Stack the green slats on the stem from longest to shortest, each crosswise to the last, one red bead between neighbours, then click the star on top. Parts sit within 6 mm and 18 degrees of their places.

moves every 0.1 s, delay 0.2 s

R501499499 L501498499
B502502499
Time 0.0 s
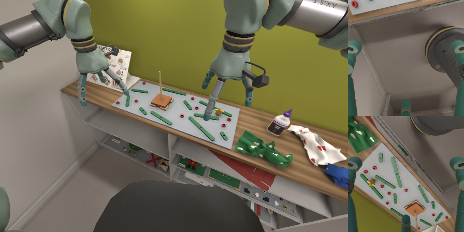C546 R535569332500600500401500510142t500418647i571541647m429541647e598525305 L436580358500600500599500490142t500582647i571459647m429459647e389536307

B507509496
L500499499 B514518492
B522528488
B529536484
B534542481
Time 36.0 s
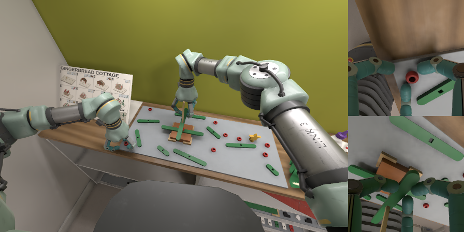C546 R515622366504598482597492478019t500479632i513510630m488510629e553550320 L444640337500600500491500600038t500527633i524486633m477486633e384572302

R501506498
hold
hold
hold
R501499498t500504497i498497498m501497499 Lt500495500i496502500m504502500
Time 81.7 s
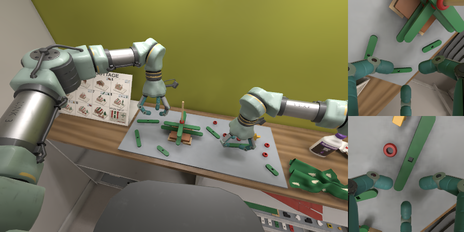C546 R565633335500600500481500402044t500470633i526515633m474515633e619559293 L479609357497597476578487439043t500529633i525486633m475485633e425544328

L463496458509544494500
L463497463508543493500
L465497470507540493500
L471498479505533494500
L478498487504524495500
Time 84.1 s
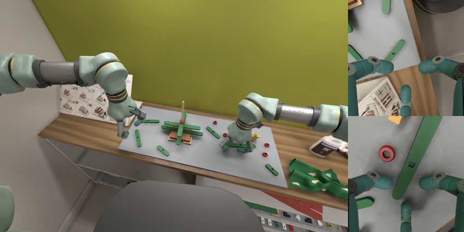C546 R565640336500600500481500402044t500470633i526515633m474515633e619563294 L457608337500600500497500400043t500529633i525486633m475485633e392540311

hold
hold
R501501499t500510500i493496500m507496500
R502501499t500513500i490494500m510494500
Rt500512500i490494500m510494500
Rt500498499i500500499m500499499
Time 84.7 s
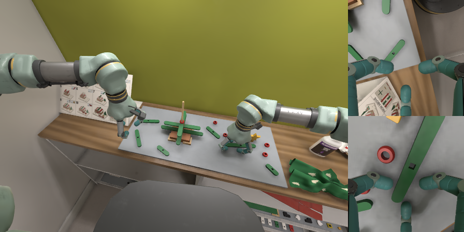C546 R565641336500600500481500402042t500472633i526515632m475515632e619564294 L457608337500600500497500400043t500529633i525486633m475485633e392540311

Rt500498498i500500498m502498497
Rt500501497i497498496m505496495
Ri495497497m506497497
Rt500505499i494497498m506496498
hold
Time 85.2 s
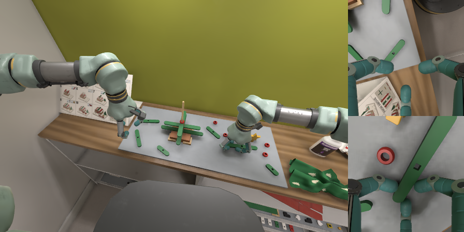C546 R565641336500600500481500402027t500478631i518511631m481511631e619564294 L457608337500600500497500400043t500529633i525486633m475485633e392540311

Rt500505499i497497499
R499495498t500506498i497496498m504496498
R499490499
R498479499m504495498
R499467500
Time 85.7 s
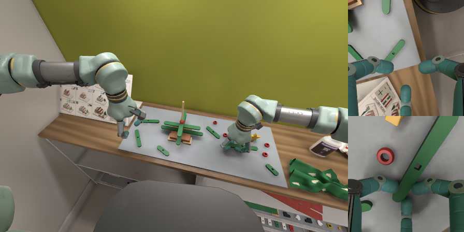C546 R565641336500600500481500402022t500479632i515510630m484510631e619564294 L457608337500600500497500400043t500529633i525486633m475485633e392540311

R499452499
R498440499
R492430500i497495497
R483427501
R466431504
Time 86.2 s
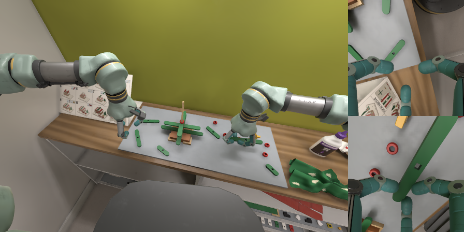C546 R565626336500600500481500402022t500479632i514510630m485510631e620557293 L457608337500600500497500400043t500529633i525486633m475485633e392540311

R450439506
R437447508t500506497i498494497m503494497
R430453509
R428457511
R427459513
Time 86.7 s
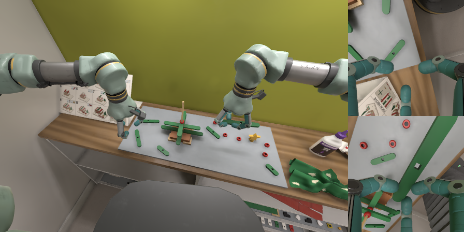C546 R549601338500600500481500402022t500479632i514509630m485510631e611542300 L457608337500600500497500400043t500529633i525486633m475485633e392540311

R428460516m502494498
R428460518
R428461521499501501500
R429464522497502501500
R436476521496503501500
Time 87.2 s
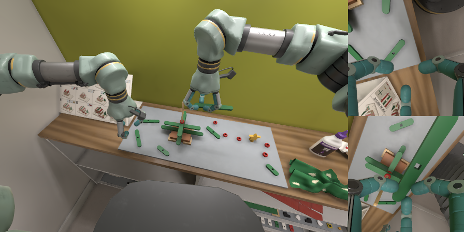C546 R522586344501600500481500402022t500479632i514509630m484510631e587532312 L457608336500600500497500400043t500529633i525486633m475485633e392540311

R446491517496503502500
R465505511496503502500
R482512506
R495511502
Rm501494498
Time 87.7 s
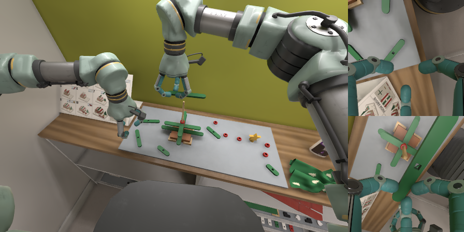C546 R500580351499600494478494403022t500479632i514509630m484510632e561527316 L457608336500600500497500400043t500529633i525486633m475485633e393540311

R501502499500501500500
hold
hold
hold
hold
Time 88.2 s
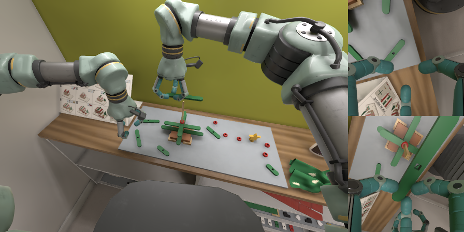C546 R499583352499600493477493403022t500479632i514509630m484510632e558529316 L457608336500600500497500400043t500529633i525486633m475485633e393540311

hold
R502499498
hold
R502499498
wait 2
R501505502500500498500
R501511506501501495500
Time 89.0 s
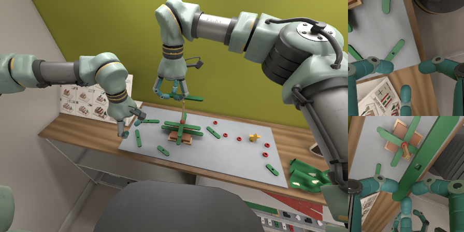C546 R499583352499600493477493403022t500479632i514509630m484510632e559529316 L457608336500600500497500400043t500529633i525486633m475485633e393540311

R500516507501502493500
R500518506501502493500
R500515503
R501513501
R501510499
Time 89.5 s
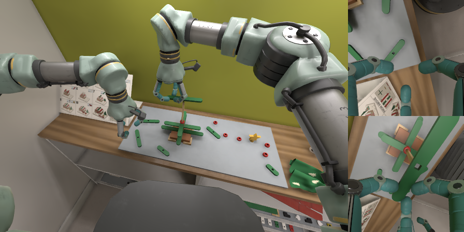C546 R499588354505600494475495403022t500479632i514509630m484510632e555530317 L457608336500600500497500400043t500529633i525486633m475485633e393540311

R501509499
R501506498
Ri500494498
hold
hold
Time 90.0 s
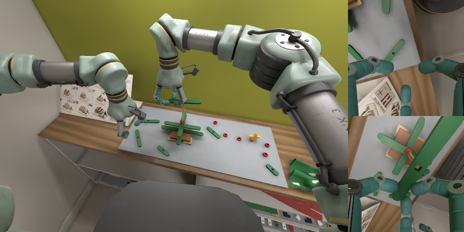C546 R499592354506600494474496403022t500479632i514509629m484509632e554533317 L457608336500600500497500400043t500529633i525486633m475485633e393540311

hold
R502501499502500509500
R502505499503500516500
R503515499503500516500
R502526499
R501535499
